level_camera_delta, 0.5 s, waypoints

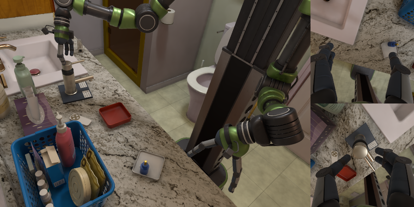R -335 567 878, -1 100 4, 3 -4 100, 57, tips 0 -37 145, 12 38 147, -12 38 147. L 240 561 353, -27 94 -21, -78 -9 62, 126, tips 0 75 145, 12 -74 147, -12 -74 147. Base. Camera 776, 9 67 74, 99 -13 0

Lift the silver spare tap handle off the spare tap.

R501504499501499498505t500496500i500501500m500501500 L500500500500500500500 B500500500
